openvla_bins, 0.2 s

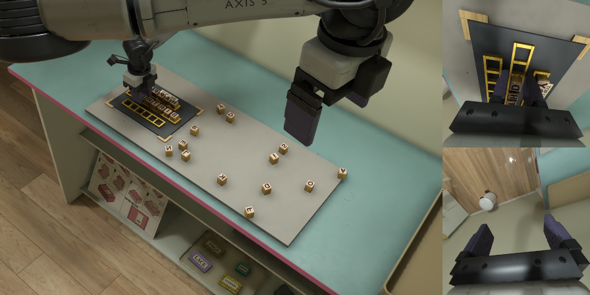R 128 -45 587, -6 67 74, 74 -46 48, 94. L -250 -165 1539, -6 68 73, 62 -55 56, 30. Base. Camera 1082, 6 -67 -74

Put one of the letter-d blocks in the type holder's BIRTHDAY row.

128 128 128 128 128 128 255 128 128 127 128 128 128 84 128 128 128
